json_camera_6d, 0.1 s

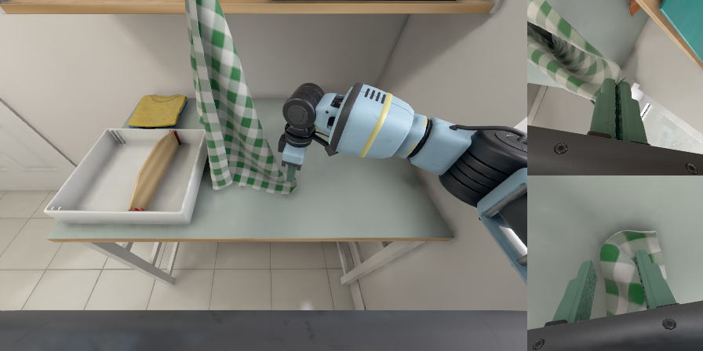R 83 -12 570, 0 62 78, -33 74 -59, 40. L -113 -334 261, 61 30 74, 72 -60 -35, 3. Base. Head 0 52. Camera 1278, 0 -61 -79
{"right": {"position": [0.083, -0.012, 0.570], "rotation": [0.944, 0.257, -0.207, -0.330, 0.741, -0.585], "gripper": 0.040}, "left": {"position": [-0.113, -0.334, 0.261], "rotation": [-0.336, -0.741, 0.581, 0.722, -0.599, -0.347], "gripper": 0.003}, "base": [0.000, 0.000, 0.000], "head": [0.000, 0.909]}

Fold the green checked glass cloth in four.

{"right": {"position": [0.083, -0.012, 0.570], "rotation": [0.944, 0.257, -0.207, -0.330, 0.741, -0.585], "gripper": 0.040}, "left": {"position": [-0.113, -0.334, 0.261], "rotation": [-0.336, -0.741, 0.581, 0.721, -0.599, -0.347], "gripper": 0.005}, "base": [0.000, 0.000, 0.000], "head": [0.001, 0.909]}
